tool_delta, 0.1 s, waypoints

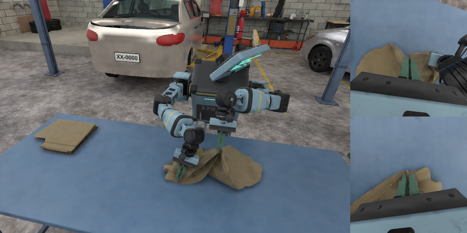R 34 741 704, -29 92 -25, -94 -23 23, 6. L 206 581 726, -9 89 -44, -98 0 20, 3. Base. Camera 1588, 1 51 86, 100 -2 0

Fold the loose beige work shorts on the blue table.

R499496500500500500501 L500500500500500500497 B500500500
